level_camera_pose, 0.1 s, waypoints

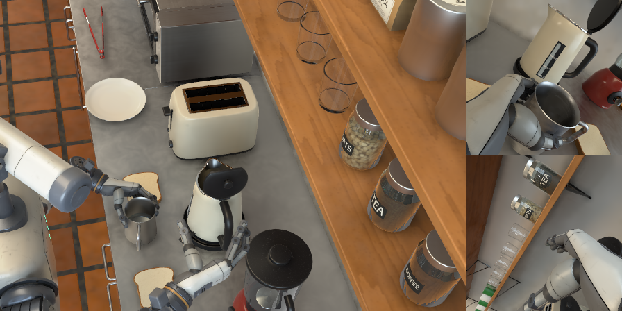R 52 1024 668, 0 -18 98, 100 -3 -1, 96, tips 15 -12 123, 21 106 124, 4 106 125, -13 107 122, -28 104 102. L -125 1496 994, 48 37 -80, -86 0 -52, 74, tips 16 -3 124, 21 -91 125, 4 -92 125, -13 -92 121, -28 -88 109. Camera 1569, 7 77 63, 100 -9 0
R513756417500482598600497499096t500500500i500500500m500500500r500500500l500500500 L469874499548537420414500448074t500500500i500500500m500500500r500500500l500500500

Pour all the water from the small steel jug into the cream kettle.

L469873499548536420414500448059t502462496i499521499m500512499r500505500
